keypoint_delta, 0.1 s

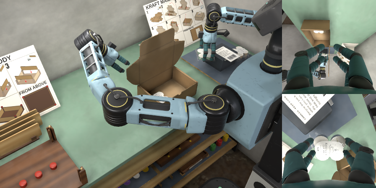R 323 882 1232, 0 100 1, 2 1 -100, 75, tips 19 -45 131, 19 45 131, -19 46 131, -19 -46 131. L -80 767 992, 51 77 39, -63 2 78, 21, tips 19 19 131, 19 -18 131, -19 -19 131, -19 19 131. Base. Camera 1808, 0 69 73, 100 0 0

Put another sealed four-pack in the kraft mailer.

R476501458481502481519500516t500514500i500480499m500479499r500522499 L500500500496501504502500497t500500500i500500500m500500500r500500500 B500500500
